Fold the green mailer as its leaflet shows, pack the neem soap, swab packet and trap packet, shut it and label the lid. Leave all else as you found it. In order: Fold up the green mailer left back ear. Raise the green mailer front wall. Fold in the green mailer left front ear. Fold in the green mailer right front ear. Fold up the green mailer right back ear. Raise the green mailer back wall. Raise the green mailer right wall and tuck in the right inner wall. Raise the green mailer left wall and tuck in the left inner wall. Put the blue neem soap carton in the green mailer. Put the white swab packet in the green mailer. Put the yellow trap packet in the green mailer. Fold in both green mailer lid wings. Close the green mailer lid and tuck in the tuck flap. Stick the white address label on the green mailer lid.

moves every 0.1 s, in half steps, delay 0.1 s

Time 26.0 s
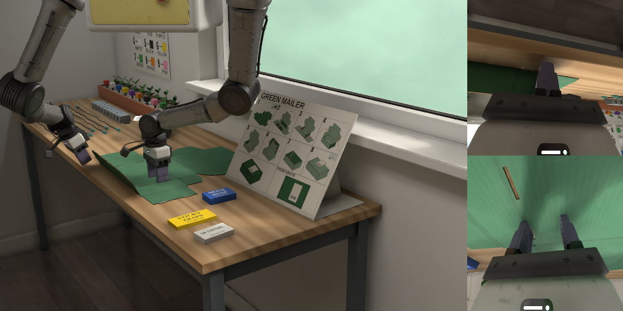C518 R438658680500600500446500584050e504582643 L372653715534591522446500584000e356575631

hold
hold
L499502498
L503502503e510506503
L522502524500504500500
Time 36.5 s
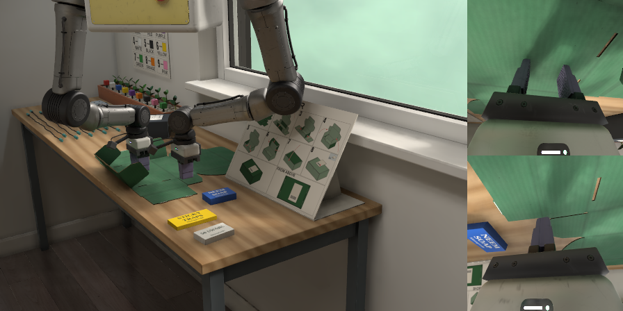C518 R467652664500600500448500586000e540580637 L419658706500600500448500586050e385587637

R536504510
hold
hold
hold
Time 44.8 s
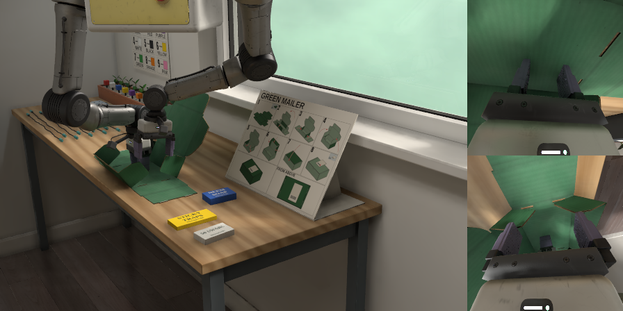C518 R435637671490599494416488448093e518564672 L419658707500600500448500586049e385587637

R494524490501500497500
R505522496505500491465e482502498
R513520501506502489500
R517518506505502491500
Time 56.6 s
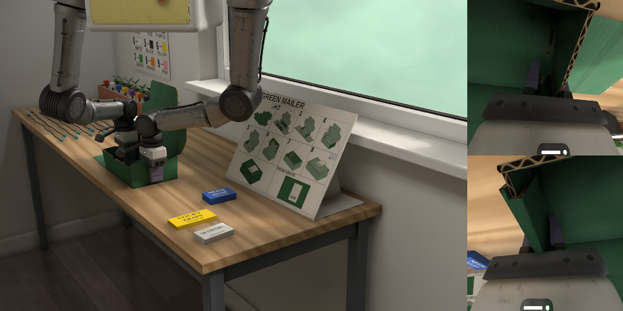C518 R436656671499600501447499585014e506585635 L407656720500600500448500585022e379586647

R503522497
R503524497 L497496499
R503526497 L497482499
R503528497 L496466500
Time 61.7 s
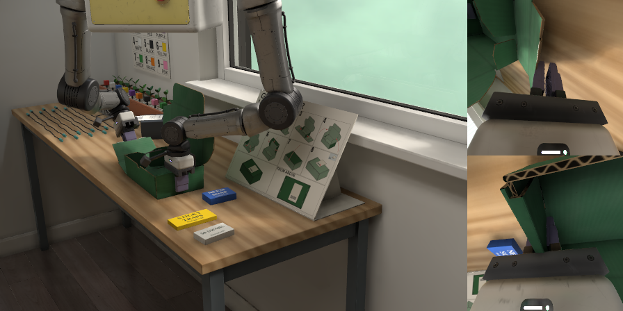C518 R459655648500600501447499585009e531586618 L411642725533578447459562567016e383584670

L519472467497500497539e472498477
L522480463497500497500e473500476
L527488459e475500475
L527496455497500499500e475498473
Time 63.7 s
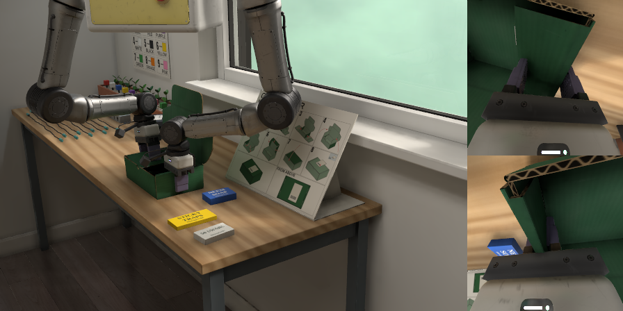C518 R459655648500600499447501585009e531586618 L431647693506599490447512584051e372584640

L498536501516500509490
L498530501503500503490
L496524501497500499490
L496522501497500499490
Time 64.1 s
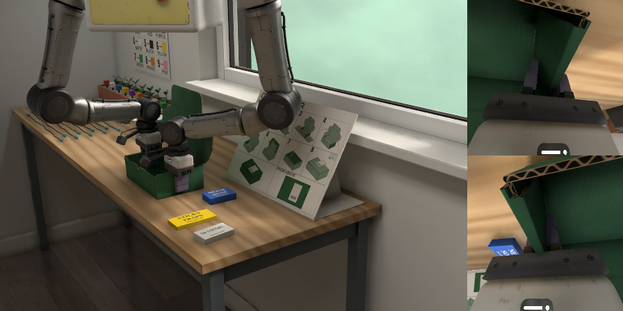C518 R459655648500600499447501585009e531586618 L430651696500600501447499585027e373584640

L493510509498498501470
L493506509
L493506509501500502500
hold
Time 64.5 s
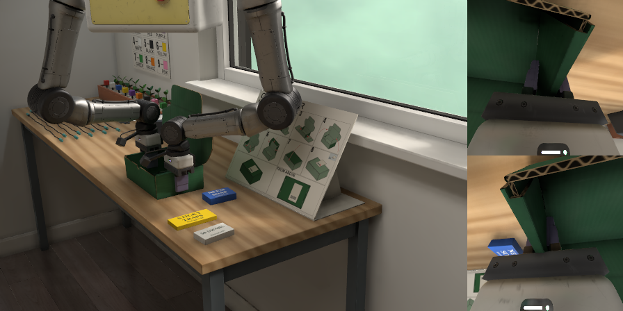C518 R459655648500600500447500585009e531586618 L429652696501600499447502585023e373584642

hold
hold
hold
hold
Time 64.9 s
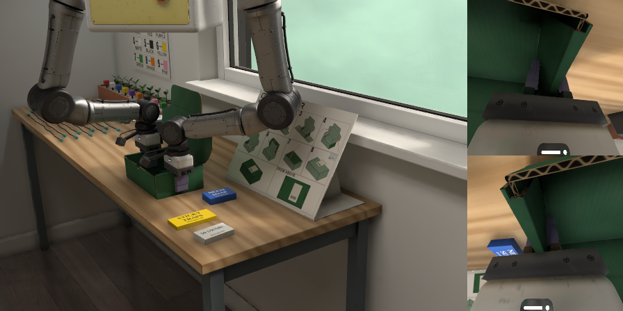C518 R458655648500600500447500585009e531586618 L429652696501600498447502585022e373584642

L497506499509500505510
L500504496511500506490
L500504496509500505490
L501504497503500503490
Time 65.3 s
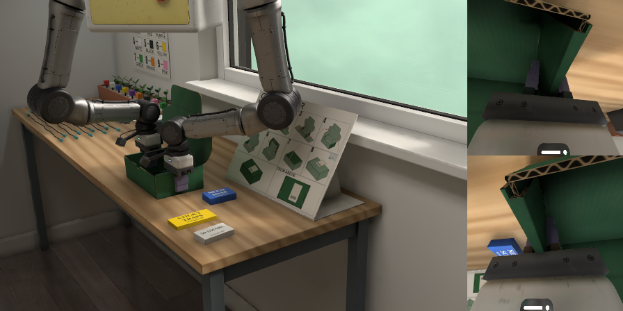C518 R458655648500600500447500585009e531586618 L429652696500600501447499585022e373584641

L499504498497500499500
L498502501490500495490
L496500506486500492490
L497498508486500491468
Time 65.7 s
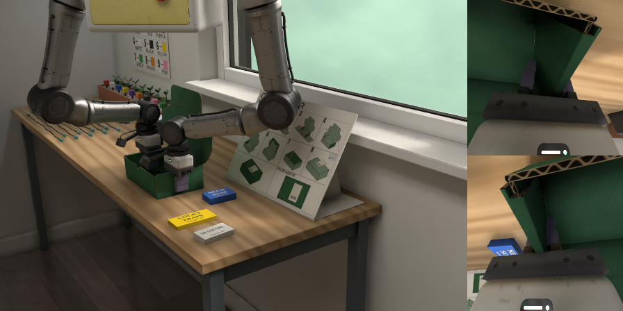C518 R458655648500600500447500585009e531587618 L429653696502600497447504585031e373584642

L498498505486500491500
L499498503488500492500
L497500503500500500500
L497500503512500508500
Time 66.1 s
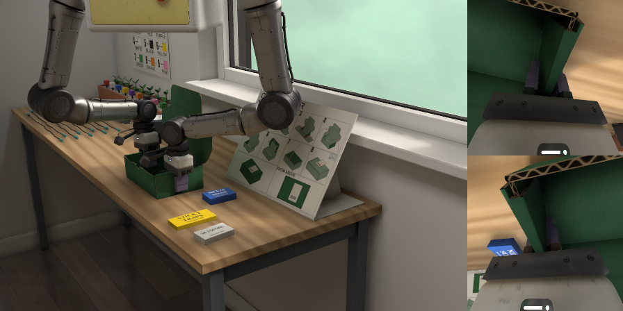C518 R458655648500600500447500585009e531586618 L429652697508599488448515584019e372584644

L499502503520500512500
L499502503520500512500
hold
hold
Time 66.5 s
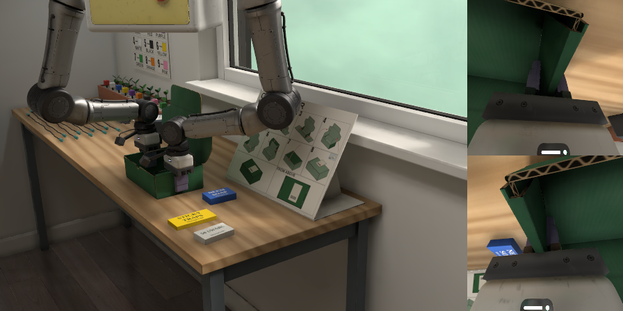C518 R458655649500600500447500585009e531586618 L429652697501600499447502585019e372584642

hold
hold
hold
hold
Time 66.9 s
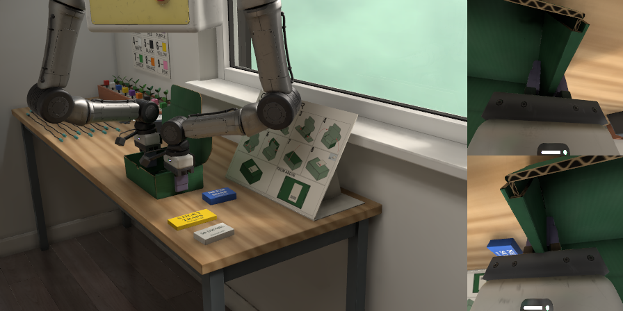C518 R458655649500600500447500585009e531586618 L429652697501600498447502585018e372584642

L501506497509500505514
L503506497511500506500
L501508497517500511500
L500508500520500514491
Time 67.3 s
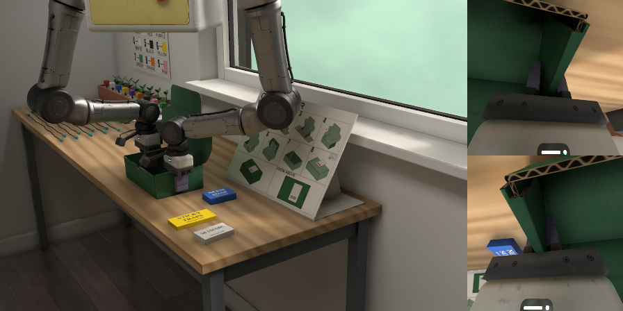C518 R458655648500600500447500585009e531586618 L429652697499600502447498585019e373584641

L500508500518500512490
L498504501511500506470
hold
L498500501
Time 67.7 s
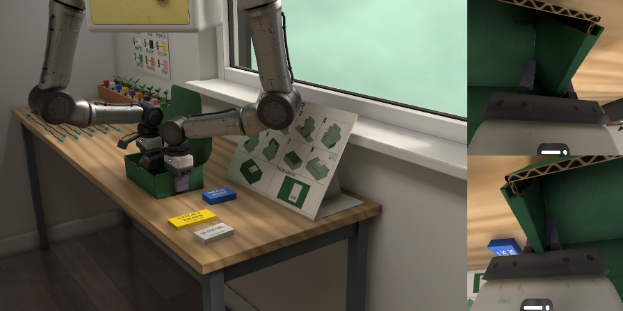C518 R458655648500600500447500585009e531586618 L429653697493599511448487584030e373584639

L499500503500500500500
L500502500500500500500
L501504497499500498500
L500504496497500497500
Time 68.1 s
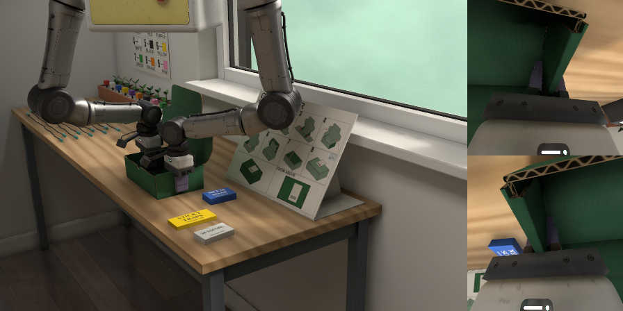C518 R459655648500600500447500585009e531586618 L428653698495600508447491585012e373584641

L501502497495500498500
L501502497495500498500
L501502497495500498500
L499502498497500497500
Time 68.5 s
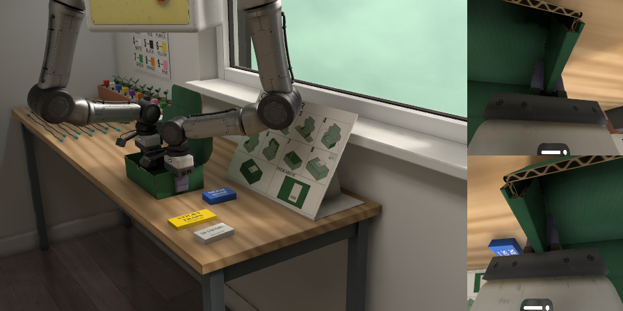C518 R459655648500600500447500585009e531586618 L428653697499600502447498585009e372584642

L501500497497500499500
L501500497
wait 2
L502510499500500500507
L500520500
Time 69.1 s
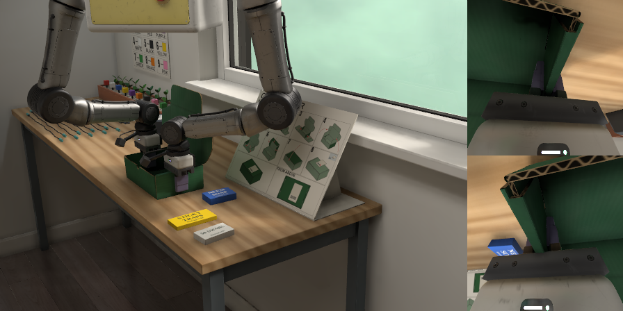C518 R459655648500600500447500585009e531586618 L428653697500600500447500585009e372584642

L500526500
L500530500
L500524500
L500520500500500500510
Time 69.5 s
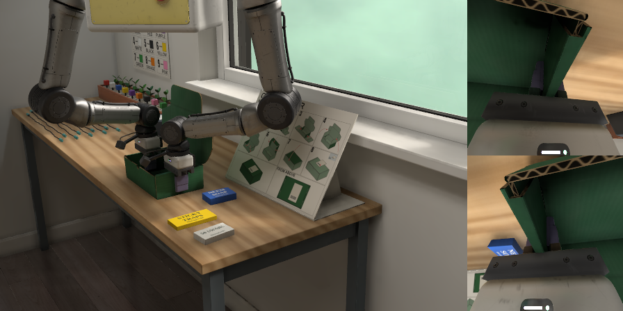C518 R458655648500600500447500585009e531586618 L428655698500600501447500585010e373584643

L500518500500500500504
hold
L499520498
L499522498
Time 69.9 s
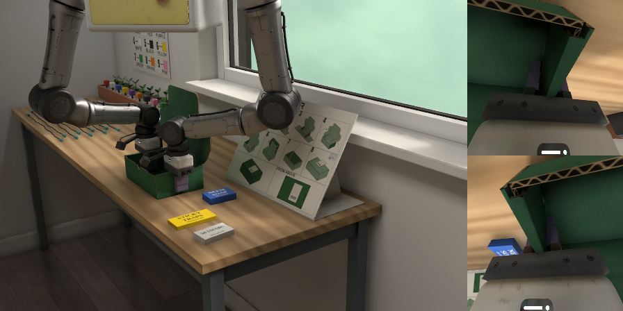C518 R458655648500600500447500585009e531586618 L428655698500600501447499585014e373584642

L499524498
R501498502500500500515 L499526498
L501528497
L501530497
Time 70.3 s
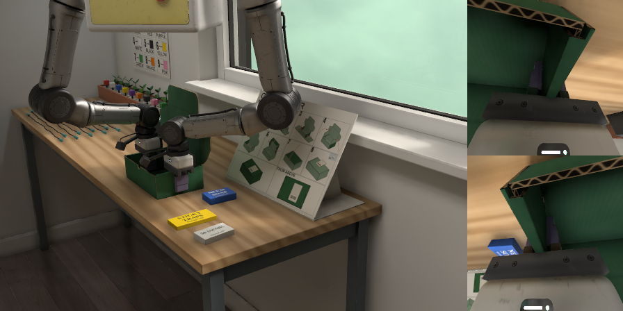C518 R458655648500600499447501585009e531586618 L428656698500600501447499585014e373584642

R502500499 L502500499500500500500
R504502499
hold
hold
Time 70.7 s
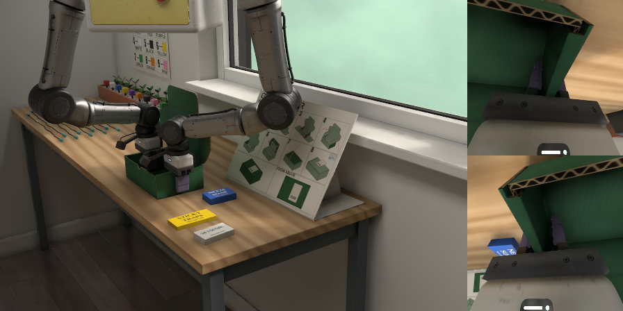C518 R458655648500600500447500585024e531587618 L428655698500600502447498585014e373584642

hold
R502470499 L500502500497500499510
R504434499 L501502497497498497500
R504404499e522494502 L499502498497498499500
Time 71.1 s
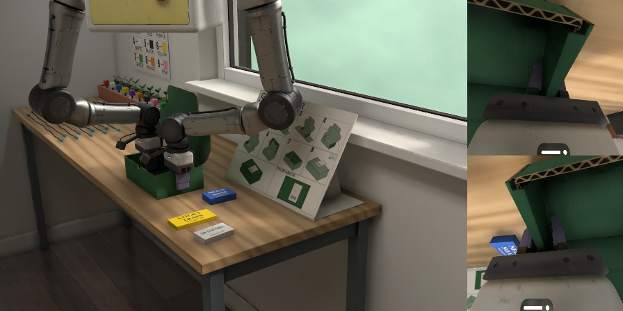C518 R459649648500600500447500585024e533586617 L429655698500600500447500585014e373584643

R506398493e524492506
R518418480
R529448469500502500500
R524476473
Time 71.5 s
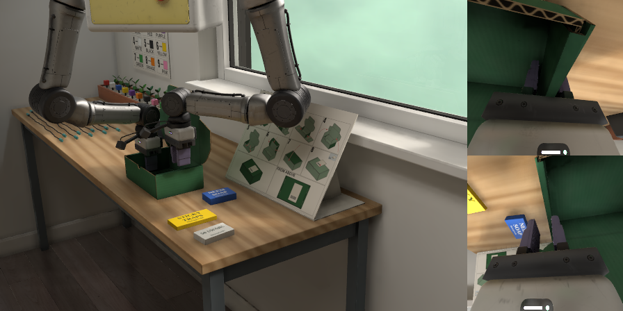C518 R462632645500600500448500585024e539585616 L428655698500600500446500584024e373584643

hold
hold
hold
hold
R500500500
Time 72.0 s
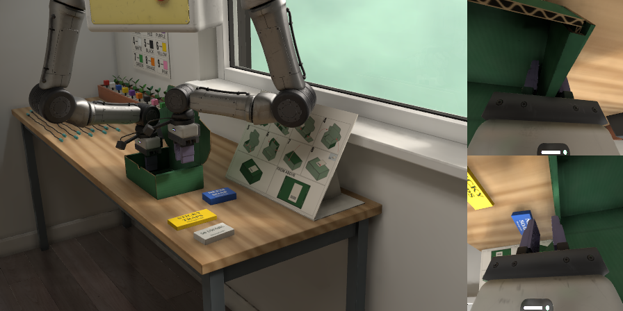C518 R464631643500600500448500585024e540584614 L428655698500600500446500584024e373584643

R500500500500502500540 L499504498499500498476
R500500500500502500540
R500500500500500500540 L499504498500500500500
R500500500500500500540
R499500498500500500540
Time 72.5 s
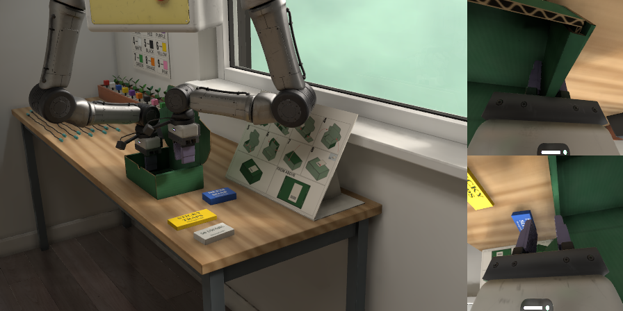C518 R464631644500600500449500586042e540584614 L429655697500600500447500584010e373584642

R499500498500500500537
hold
hold
hold
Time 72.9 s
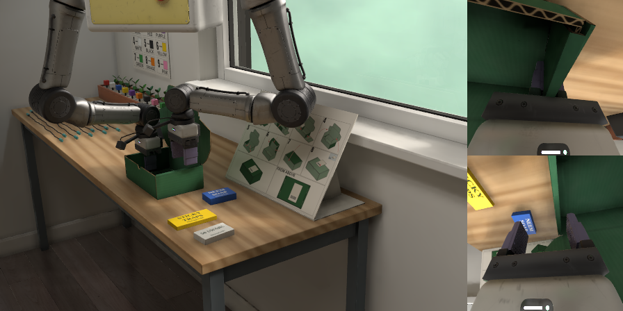C518 R463631644500600500449500586078e540584614 L429655698500600500447500585009e373584642

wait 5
L500504500500498500500
L502504499500494500500
R513502495 L504504500500486500500
R534506489500504500500 L509504501500478500500
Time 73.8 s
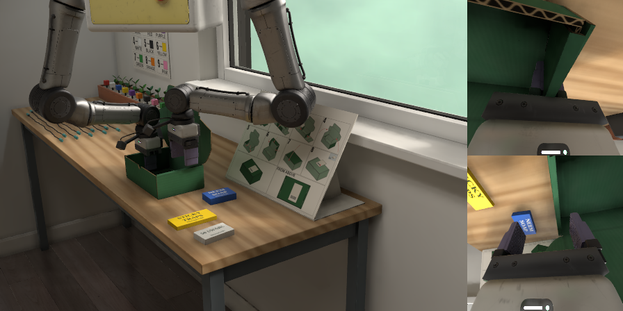C518 R463631643500600500449500586079e540584614 L429655697500600500445500583009e374584642

R559512481500508500500e553484475 L513504501499474498500
R574518475500510500500e565476468 L514504499499474498500
R577530476499508498500e564472466 L513504499500476500500
R567544478e550474470 L510504498500482500500
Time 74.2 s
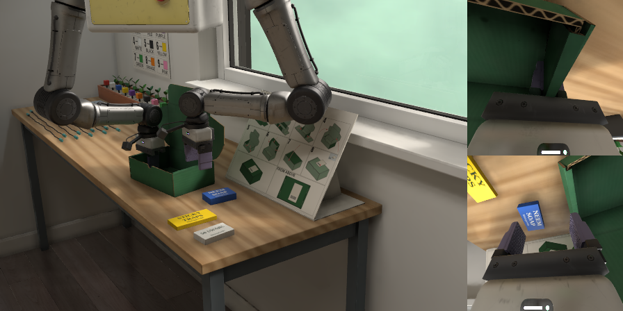C518 R478635639500600500454500589079e552580608 L431655698500600500430500571009e379586639

R552552484500502500500e536480477 L506504498500490500500
R539550489e524486484
R525536492e513492490
R513516495
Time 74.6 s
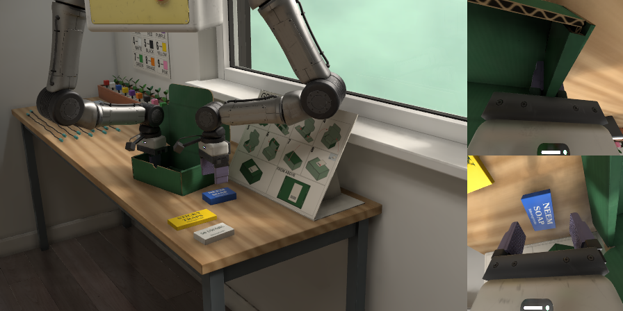C518 R486645636500600500454500589079e558577604 L432655698500600500427500568009e380586639

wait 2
R500500500
L500504500500498500500
B500500498
R499500503500498500500 L497504499500496500500 B500500496
L495504498 B500500494
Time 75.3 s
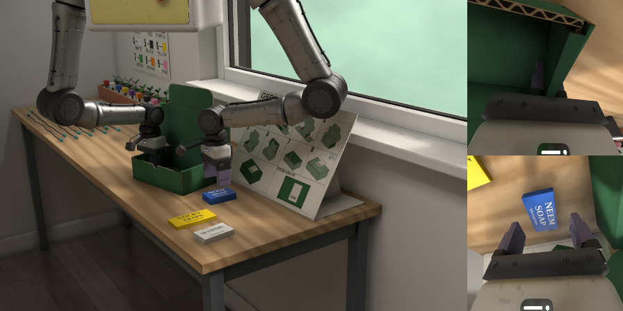C518 R487645636500600500455500589079e558576604 L432655698500600500427500568009e380586639

R498500505500496500500 L490504497499496498500 B500500492
R498500505500496500500 L488504496499494498500 B500500489
R498500505500494500500 L485504495500494500500 B500500487
R498500505500494500500 L485504495500492500500 B500500486
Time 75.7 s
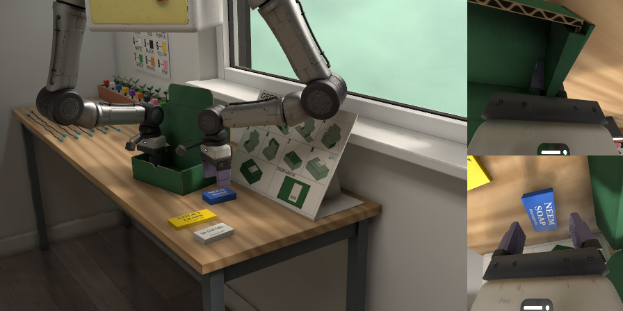C518 R486645636500600500455500589079e557577602 L432655698500600500427500568009e379585640

R497500508500494500500 L483504494500492500500 B500500484
R495500510500494500500 L480504493500492500500 B500500482
R495500509500492500500 L478504494500492500500 B500500481
R495500509500490500500 L476504492500492500500 B500500480
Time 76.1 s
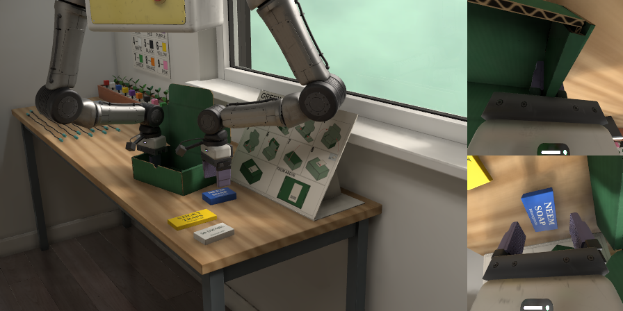C518 R487645637500600500455500589079e556577599 L432655698500600500426500568009e378584641

R495500509500490500500 L476504492500490500500 B500500478
R495500510500492500500 L473504491500490500500 B500500477
R493500509500492500500 L473504491499490498500 B500500476
R494500511500490500500 L470504490499490498500 B500500476
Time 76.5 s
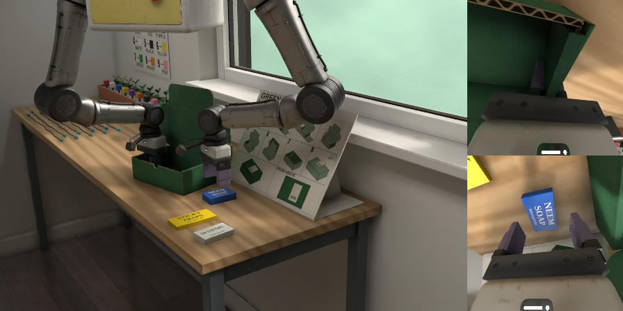C518 R487645636500600500455500589079e554578595 L432655698500600500426500568009e377583643

R494500511500490500500 L470504490500490500500 B500500476
R494500511500490500500 L470504490500490500500 B500500475
R494500511500490500500 L470504490500490500500 B500500475
R493500509500490500500 L470504490500490500500 B500500475
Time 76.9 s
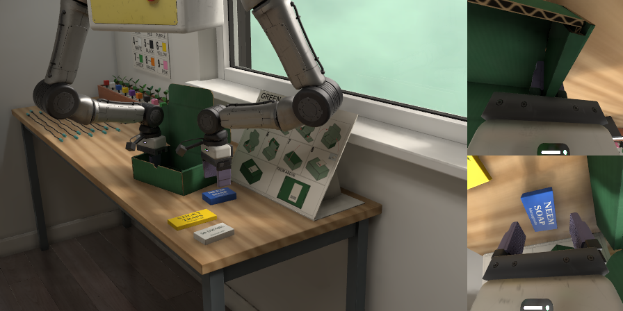C518 R486645637500600500454500589079e551578591 L432655698500600500426500568009e375581645

R494500511500490500500 L470504490500490500500 B500500475
R491500510500490500500 L470504490500490500500 B500500475
R493500509500490500500e500502522 L470504490500490500500 B500500476
R495500509500490500500 L472504489500490500500 B500500477
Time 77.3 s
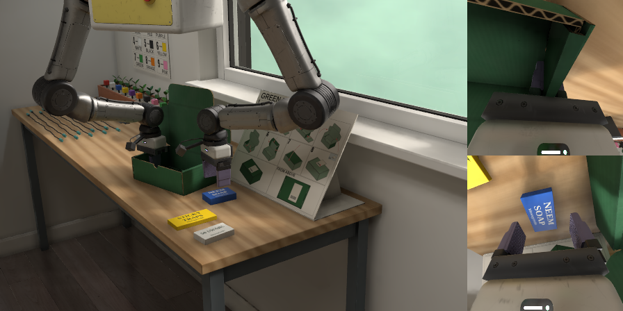C518 R486645637500600500454500589079e548579587 L432655698500600500426500567009e374579648

R495500510500490500500 L473504491500490500500 B500500478
R492500507500492500500 L475504491500492500500 B500500479
R494500507500492500500 L476504492500492500500 B500500481
R495500509500492500500 L477504492500492500500 B500500482
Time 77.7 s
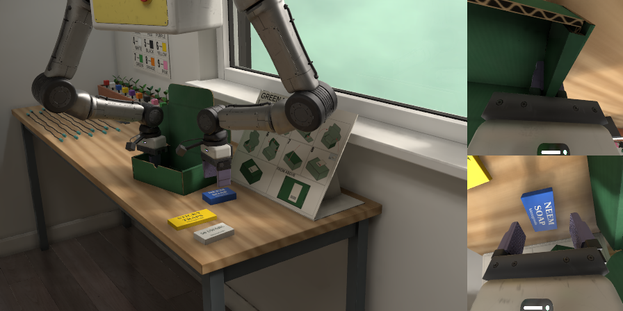C518 R486645636500600500454500589079e546579584 L432655698500600500426500567009e373578650

R497500508500494500500 L480504493500494500500 B500500484
R496500506500494500500 L482504492500494500500 B500500485
R498500505 L484504493500496500500 B500500487
R497500503500496500500 L485504495500496500500 B500500489
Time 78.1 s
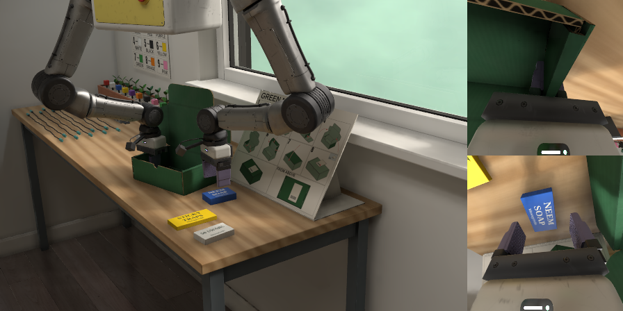C518 R487645637500600500454500589079e544579582 L432655698500600500426500567009e372576651

R496500501 L488504496 B500500492
R498500501500498500500 L490504495500498500500 B500500494
R498500501500498500500 B500500495
hold
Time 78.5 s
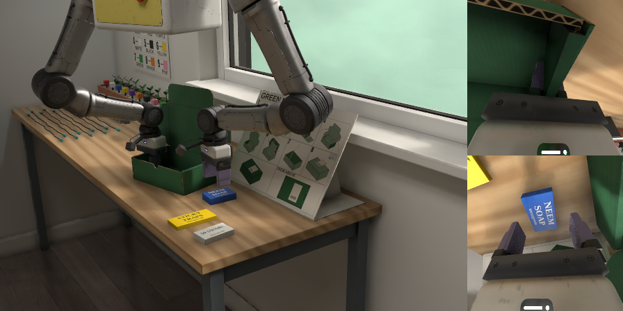C518 R487645637500600500454500589079e543579581 L432655698500600500426500567009e372576652

L497504497500500500500
hold
R500500500
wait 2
R501502497 L499500498
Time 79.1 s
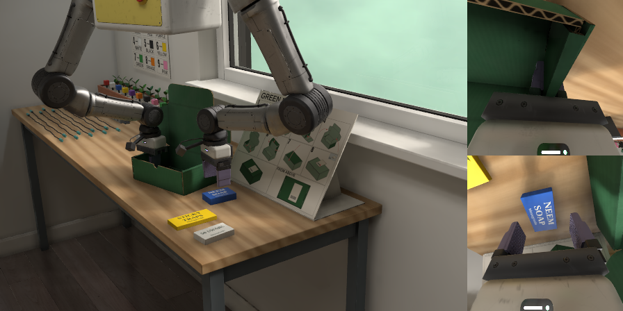C518 R486645637500600500454500589079e543580581 L432655698500600500426500567009e372576652

R504516494500498500500
R510532492500496500500
R510544492
R505548496500498500468
